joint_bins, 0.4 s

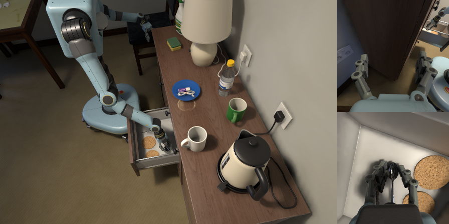R joints 12 23 43 11 -37 61, 370 -539 368, 20 -28 -94, -92 -37 -9, 27. L joints 7 34 61 -65 74 -107, 448 344 606, 45 -84 -31, -87 -48 5, 104. Torso joints 307. Camera 342 -1164 1661, 6 58 -81, 98 -18 -6

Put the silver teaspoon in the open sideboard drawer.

150 123 81 128 154 116 44 128 128 128 128 128 128 255 128
